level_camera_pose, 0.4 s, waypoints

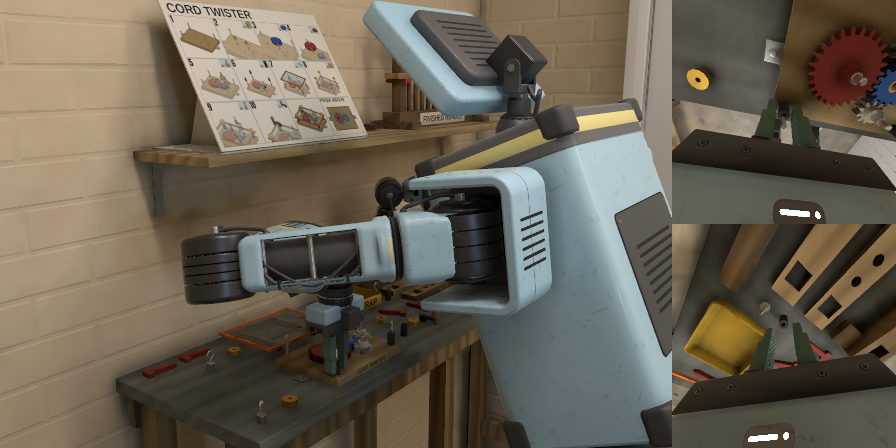R 126 474 1637, 0 100 0, 97 0 23, 25. L -6 503 1157, 0 100 0, 62 0 78, 21. Base. Camera 540, 0 21 98, 100 1 0
R531619659500600500597500523025 L499626539500600500562500578021 B500500500

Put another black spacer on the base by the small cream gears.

R531620659500600500598500521025 L499624539500600500562500578025
